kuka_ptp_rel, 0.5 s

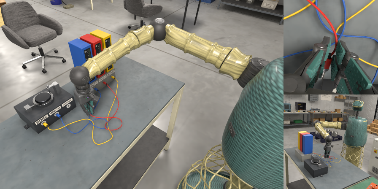R joints 99 35 74 87 96 81 -87, 848 -157 73, 2 -4 -100, 68 74 -2, 13. Torso joints 623. Camera 551 473 804, 3 -73 -68, -100 -7 4

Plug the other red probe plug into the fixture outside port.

PTP_REL {A1 -1.95, A2 -3.93, A3 0.13, A4 -9.50, A5 0.53, A6 -0.73, A7 -14.55}
GRIP(0.4)
